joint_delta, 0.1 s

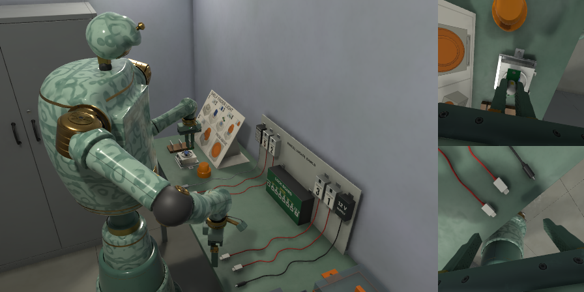R joints 75 31 -117 97 -130 68 -122, 381 -154 897, 0 0 -100, 0 -100 0, 110. L joints -13 11 48 110 70 -136 -53, 183 515 914, 0 0 -100, -89 -46 0, 15. Torso joints 482. Base. Camera 450 -973 1780, -7 86 -50, 100 9 1

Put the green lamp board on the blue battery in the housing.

R499500500498500499499500 L478504519481487542454497
